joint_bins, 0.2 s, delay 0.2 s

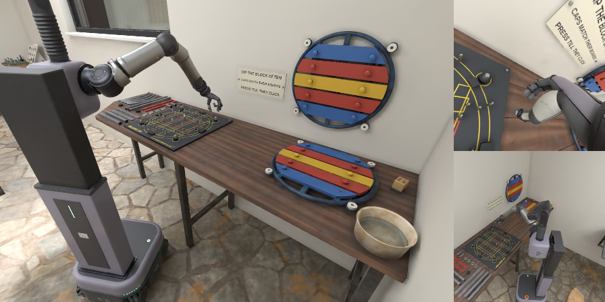R joints 132 42 -5 85 85 33 -80, 510 -483 128, 0 0 -100, 48 -88 0, 30, tips 13 18 104, 20 61 106, 5 61 106, -8 34 55. Torso joints 834. Base. Camera -721 -777 594, 85 15 -51, 17 -98 0

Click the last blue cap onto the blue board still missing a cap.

128 128 128 129 128 128 129 97 128 128 128 128 128 128 128 128 128 128 128 128 128 165 165 128
